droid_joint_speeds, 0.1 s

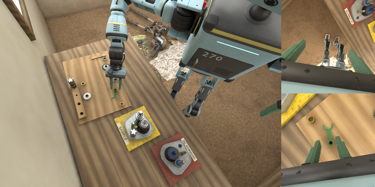R joints 106 107 -126 120 -114 26 3, 313 -488 824, 48 15 -87, 31 -95 0, 38. L joints 119 39 -66 113 109 -114 79, 394 177 1181, 0 0 -100, 0 -100 0, 110. Torso joints 460. Base. Camera 724 -252 1624, -47 -9 -88, -34 93 9

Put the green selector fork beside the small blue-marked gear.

[0.00, -0.03, -0.04, -0.03, -0.04, -0.04, 0.04, 0.65, 0.00, 0.00, 0.00, 0.00, 0.00, 0.00, 0.00, 0.00, 0.000, 0.000, 0.000, 0.00]
